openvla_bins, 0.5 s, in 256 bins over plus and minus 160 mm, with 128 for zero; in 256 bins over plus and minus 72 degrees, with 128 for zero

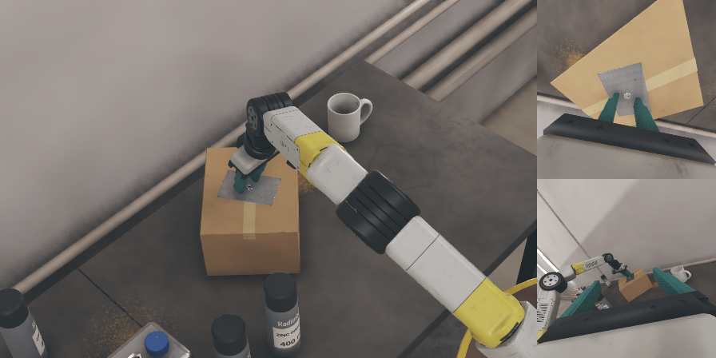R 534 -182 1687, -98 -2 19, 17 -46 87, 110. L -45 4 1878, -19 48 86, -70 55 -46, 33. Camera 1522, -5 -68 -73

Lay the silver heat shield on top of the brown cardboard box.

128 128 128 128 128 128 255 132 121 115 128 128 128 93
